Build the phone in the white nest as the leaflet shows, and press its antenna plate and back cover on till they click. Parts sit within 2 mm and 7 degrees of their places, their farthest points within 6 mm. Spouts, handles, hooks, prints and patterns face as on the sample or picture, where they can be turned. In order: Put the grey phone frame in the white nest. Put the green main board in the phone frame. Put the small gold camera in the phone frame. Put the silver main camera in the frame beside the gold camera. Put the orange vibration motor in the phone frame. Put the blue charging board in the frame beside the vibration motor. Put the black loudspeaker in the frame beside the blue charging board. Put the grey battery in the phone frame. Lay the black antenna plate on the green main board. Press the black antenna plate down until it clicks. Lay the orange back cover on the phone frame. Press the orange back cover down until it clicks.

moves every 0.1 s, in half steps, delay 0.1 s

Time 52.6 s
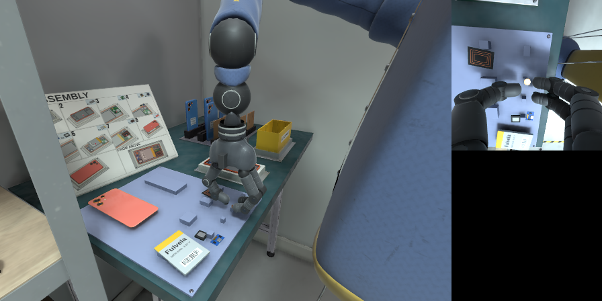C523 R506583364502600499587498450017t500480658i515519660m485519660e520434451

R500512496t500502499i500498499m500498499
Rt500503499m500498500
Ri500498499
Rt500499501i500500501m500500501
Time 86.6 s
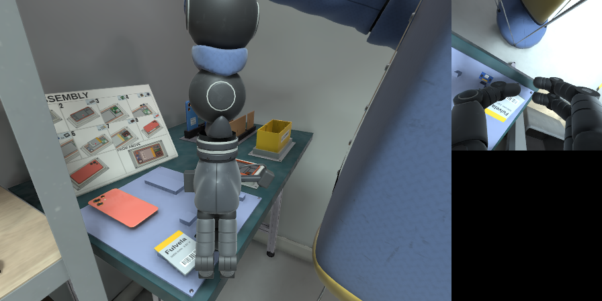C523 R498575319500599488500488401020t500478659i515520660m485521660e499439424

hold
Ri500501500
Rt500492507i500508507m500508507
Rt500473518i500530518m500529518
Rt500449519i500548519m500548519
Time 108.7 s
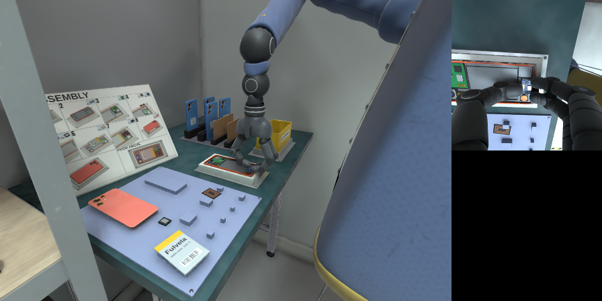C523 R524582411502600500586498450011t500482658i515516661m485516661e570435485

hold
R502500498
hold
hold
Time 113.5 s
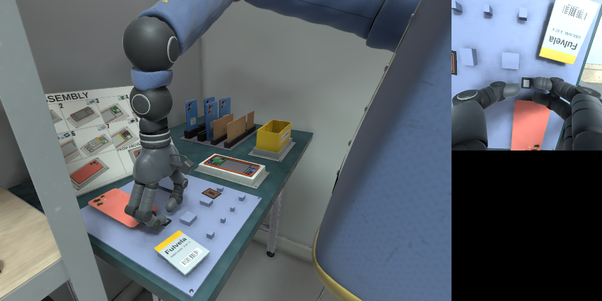C523 R465584356499600499453499412021t500477658i515521660m485521661e507446441

R500518498
R502512498
R502506498
hold
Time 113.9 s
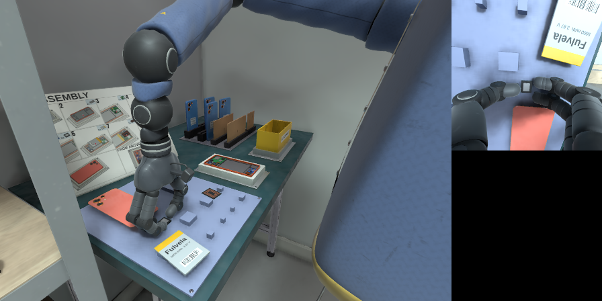C523 R465589356499600499453499412021t500477658i515521660m485521661e506449441

hold
Rt500506501i500495500m500495500
hold
Ri500495500m500495500
Rt500499499i500500499m500500499
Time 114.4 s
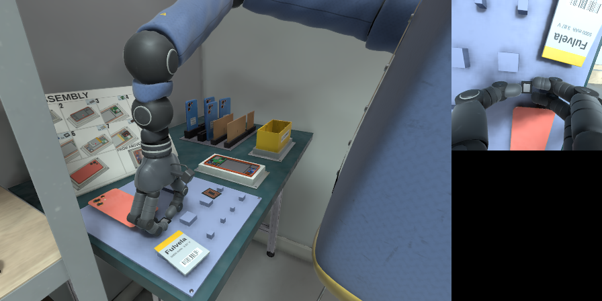C523 R465589356499600499453499412014t500481658i515518660m485518660e506449441

Rt500501498i500498498m500498498
hold
Rt500502499
Ri500498500
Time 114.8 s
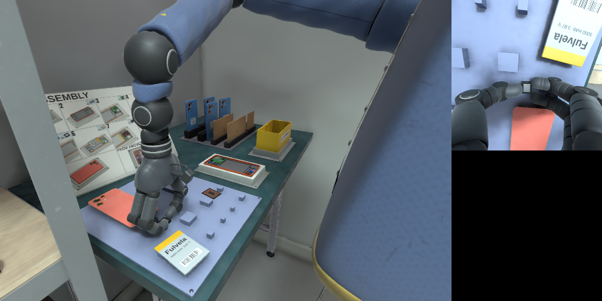C523 R465589356499600499453499412014t500481658i515517659m485517659e506449441

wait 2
R500490496
R502476498
R506454502t500503499e516466505
R515440509500502500500i500498499m500497499e529454514
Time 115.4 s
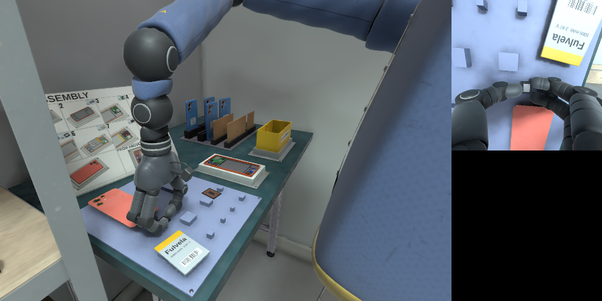C523 R465587356499600499453499412014t500481658i515517660m485517659e506448442

R536450532e546462540
R561474559i500497499e562480565
R574490576e572490576
R578496578e574496574
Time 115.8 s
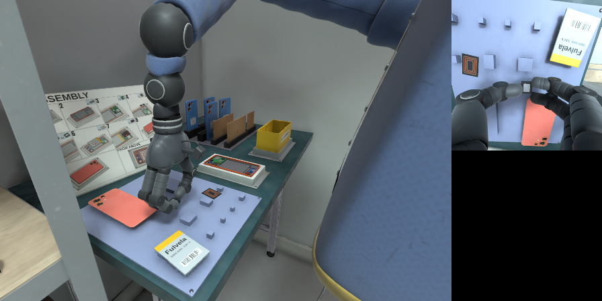C523 R473578363498600499452498412013t500481658i515517660m485517660e515440449

R576498574500502498500e578498574
R576498572e582498574
R576500574e586498569
R576498574e592498567
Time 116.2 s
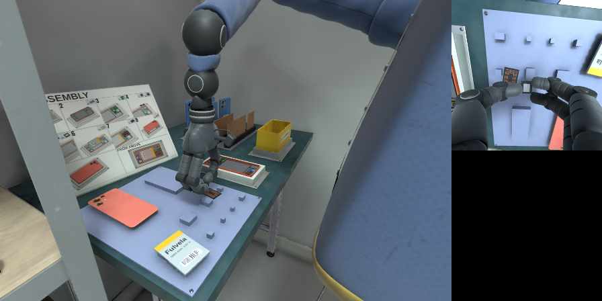C523 R489578379498600498451498413013t500481658i515517660m485517660e532439465

R576498574e598500567
R576498574502502498500e602500565
R576498574e605500558
R576498574e613502556
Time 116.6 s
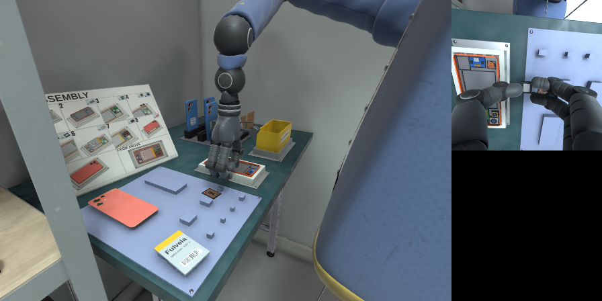C523 R505577396499600498451498413013t500481658i515517660m485517660e552438478

R576498572e619508554
R572498568500502500500e623512547
R555508555e596516535
R538516536
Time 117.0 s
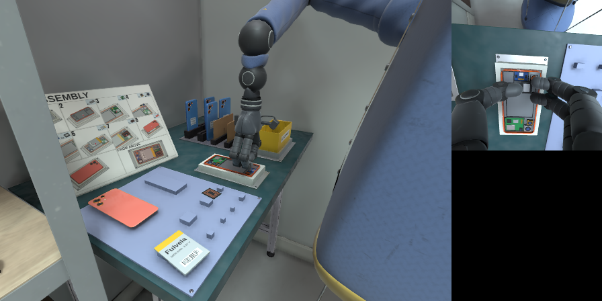C523 R521578412499600498450497413013t500481658i515517660m485517660e577439489

R517520515
R504514502
R498506498
hold
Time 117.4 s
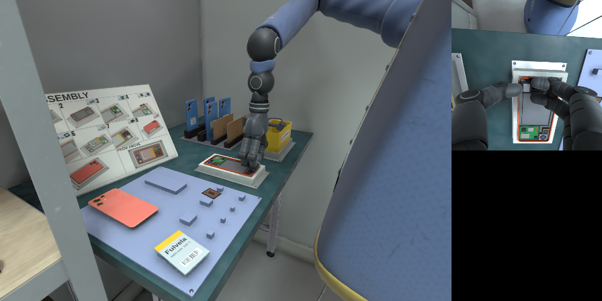C523 R526581417499600498450497414013t500481658i515517660m485517660e584443493

hold
hold
hold
hold
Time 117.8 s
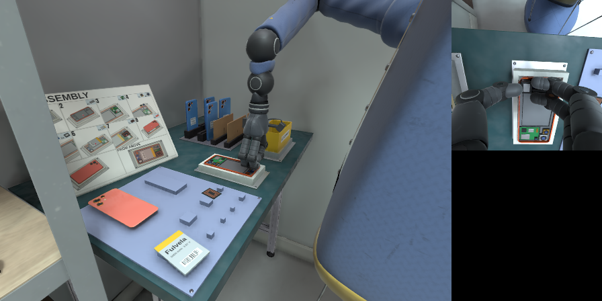C523 R526582417499600498450498414013t500481658i515517660m485517660e584443493

hold
R500500496502496500500
R500502496502494500500
Rt500504498m500498500
hold
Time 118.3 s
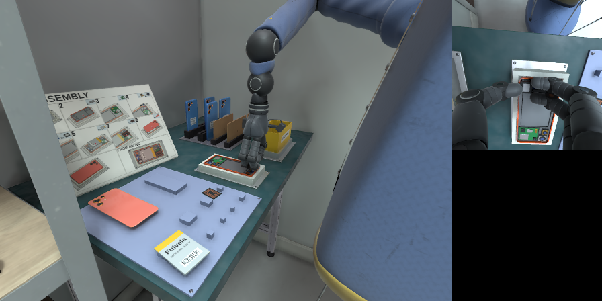C523 R526582417499600499452498412013t500481658i515517660m485517660e583443492

hold
hold
hold
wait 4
R502498498500502500500
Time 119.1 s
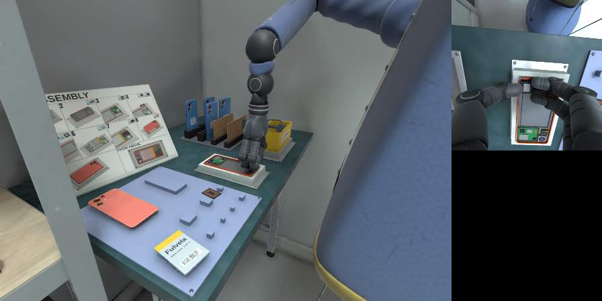C523 R526582417499600499452498412013t500481658i515517660m485517660e583443492

hold
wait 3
R500496498
hold
hold
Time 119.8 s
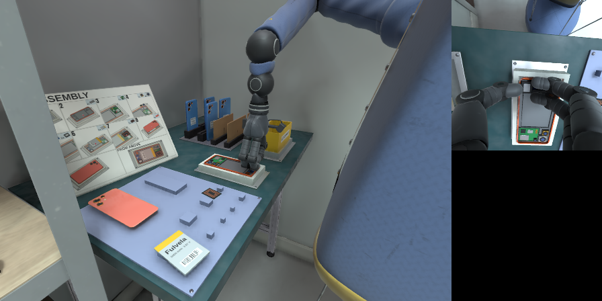C523 R526582417499600499451498413013t500481658i515517660m485517660e583443493

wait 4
Rt500502499i500498499m500499499
Rt500499500i500499500m500499500
Rt500498500i500502500m500502500
Rt500497500i500503500m500503500
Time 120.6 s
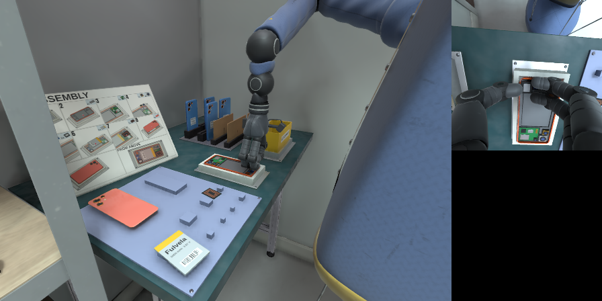C523 R526582417499600499451498413013t500481658i515517660m485517660e583443493

Rt500498500
hold
hold
hold
R498484496t500492501i500508500m500508500
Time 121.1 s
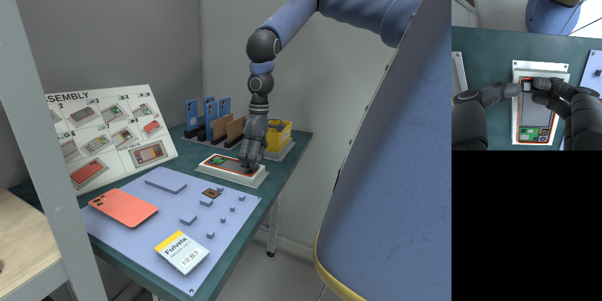C523 R526582417499600499451498413019t500479658i515520660m485520660e583443493

R493470490t500484502i500516502m500516502
R480468465t500484505i500517505m500517505
R466476434500502500500e428478470
R453488412500504498500e396482460
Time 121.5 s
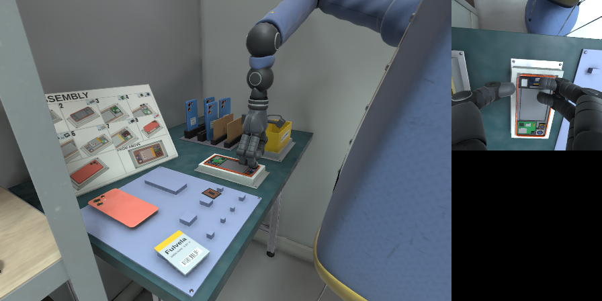C523 R525578415499600499451498413044t500466661i515533663m485533663e581440491

R449496405500506500500e385490452
R451500403500506500500e387498448
R451498405500506500500e391500444
R451498405500506500500e397502439
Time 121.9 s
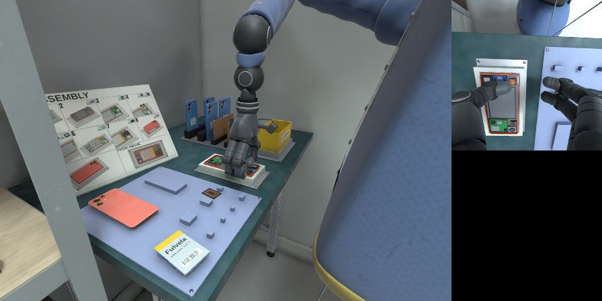C523 R514577396499600499448499415054t500462664i515538665m485538665e556436479

R451496403500506500500t500499500e400502435
R451498403500506500500e406506433
R451498403500506502500e412506433
R451500403498506502500e418508428
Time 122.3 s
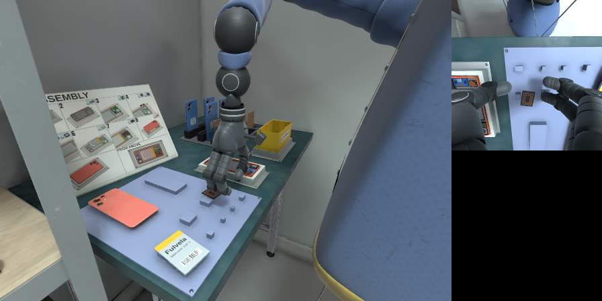C523 R504576376500600500444500417055t500461664i515538665m485538665e532435463

R451498405500506500500e422508426
R449498405500506500500e428508426
R449500403500506500500e432510424
R451498403500506502500e436512423
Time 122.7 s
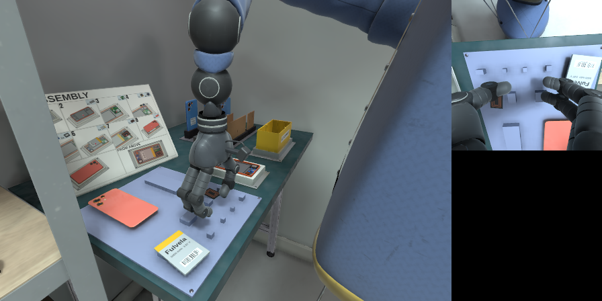C523 R493577356500600501440500420055t500461663i515538665m485538665e514436446

R453498406500504502500e442512423
R457502416e452512432
R464508432498502500500e463516446
R478512457e476518469
